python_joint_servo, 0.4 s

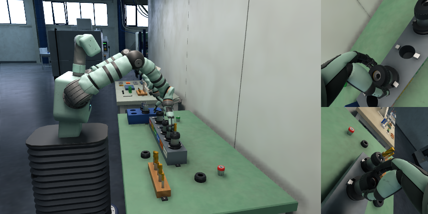R joints 132 23 -145 83 155 -87 173, 528 -176 143, 0 0 -100, -15 -99 0, 43, tips 14 12 105, 20 68 105, 5 68 105. L joints 126 47 -126 101 108 -45 75, 529 109 143, -26 4 -97, -95 19 26, 60, tips 12 -3 104, 20 -75 105, 5 -76 105. Torso joints 222. Camera 239 -1313 576, 19 95 -26, 98 -20 1
right.servo_j([2.304, 0.407, -2.526, 1.442, 2.703, -1.521, 3.019])
right.gripper.move(0.043)
right.move_thumb(0.014, 0.012, 0.105)
right.move_index(0.020, 0.068, 0.105)
right.move_middle(0.005, 0.068, 0.105)
left.servo_j([2.198, 0.826, -2.194, 1.764, 1.886, -0.778, 1.304])
left.gripper.move(0.060)
left.move_thumb(0.012, -0.003, 0.104)
left.move_index(0.020, -0.075, 0.105)
left.move_middle(0.005, -0.076, 0.105)
torso.move(0.222)

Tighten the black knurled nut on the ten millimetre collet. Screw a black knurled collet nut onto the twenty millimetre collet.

right.servo_j([2.301, 0.406, -2.528, 1.445, 2.702, -1.519, 3.020])
right.gripper.move(0.028)
right.move_thumb(0.015, 0.035, 0.100)
right.move_index(0.019, 0.058, 0.104)
right.move_middle(0.005, 0.057, 0.103)
left.servo_j([2.247, 0.692, -2.227, 1.721, 2.026, -1.095, 2.221])
left.move_middle(0.006, -0.076, 0.106)
